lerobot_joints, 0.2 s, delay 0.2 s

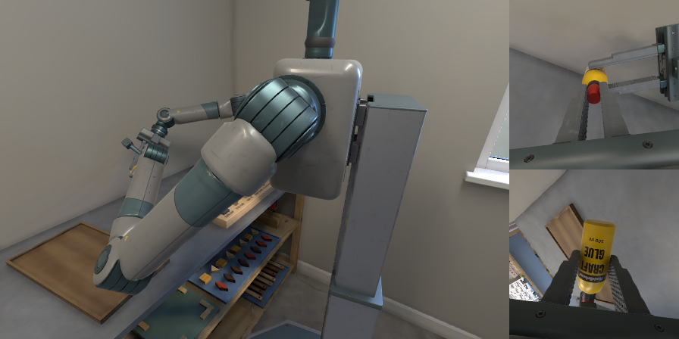R joints 73 32 -83 67 -61 56 63, 750 -90 178, 7 72 -70, -67 -49 -57, 41. L joints 39 18 -53 111 12 -63 80, 694 -49 208, 75 -47 -47, -8 -77 63, 17. Torso joints 863. Base. Camera -46 641 614, 33 -85 -40, -93 -37 2
{"right_j1.pos": 73.3, "right_j2.pos": 32.0, "right_j3.pos": -83.3, "right_j4.pos": 67.2, "right_j5.pos": -61.4, "right_j6.pos": 56.1, "right_j7.pos": 63.2, "right_grip.pos": 32, "left_j1.pos": 38.9, "left_j2.pos": 18.2, "left_j3.pos": -53.2, "left_j4.pos": 110.9, "left_j5.pos": 12.4, "left_j6.pos": -62.5, "left_j7.pos": 80.3, "left_grip.pos": 13, "t1.pos": 862.8, "forward.pos": 0.0, "left.pos": 0.0, "turn_left.pos": 0.0}

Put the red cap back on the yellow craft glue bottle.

{"right_j1.pos": 73.2, "right_j2.pos": 31.8, "right_j3.pos": -82.9, "right_j4.pos": 67.6, "right_j5.pos": -60.4, "right_j6.pos": 57.0, "right_j7.pos": 62.7, "right_grip.pos": 25, "left_j1.pos": 38.9, "left_j2.pos": 19.7, "left_j3.pos": -53.4, "left_j4.pos": 114.7, "left_j5.pos": 12.3, "left_j6.pos": -65.5, "left_j7.pos": 81.6, "left_grip.pos": 6, "t1.pos": 862.5, "forward.pos": -0.1, "left.pos": -0.1, "turn_left.pos": 0.0}
